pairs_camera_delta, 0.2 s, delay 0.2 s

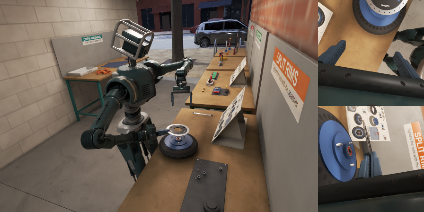R 51 152 1115, 97 -15 20, -6 -91 -41, 3. L 154 -12 1255, 1 100 4, -99 0 17, 110. Base. Camera 749, -8 -91 -41

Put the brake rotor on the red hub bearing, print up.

R: position x=+1 y=+14 z=+6 rotation rx=+0.1 ry=+0.1 rz=-0.2 grip=-3 | L: position x=+0 y=+0 z=+0 | base forward=+0 left=+0 turn_left=+0.0
